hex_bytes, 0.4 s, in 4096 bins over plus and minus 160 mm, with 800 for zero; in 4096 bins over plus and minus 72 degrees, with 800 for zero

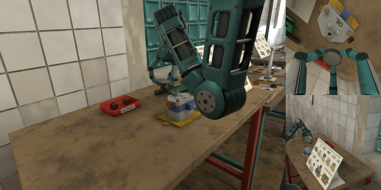R 71 186 652, -19 95 24, -63 7 -77, 48, tips 0 -33 152, 24 14 151, -31 18 151. Base. Camera 346, -3 34 94, 100 8 0

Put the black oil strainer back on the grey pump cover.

93A66A7EB8118B37F9C66800800800801800801800800800800800800
